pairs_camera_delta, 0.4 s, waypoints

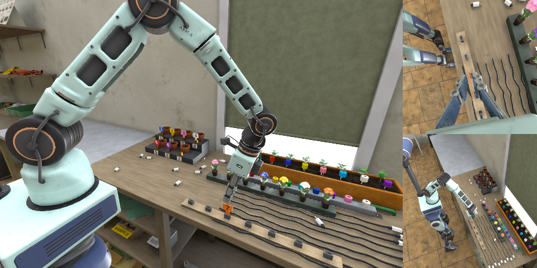R 91 203 627, -23 85 47, 48 -31 82, 16. Base. Camera 516, -1 -94 -35

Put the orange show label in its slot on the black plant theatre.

position x=+1 y=+29 z=+10 | base forward=+0 left=+0 turn_left=+0.0
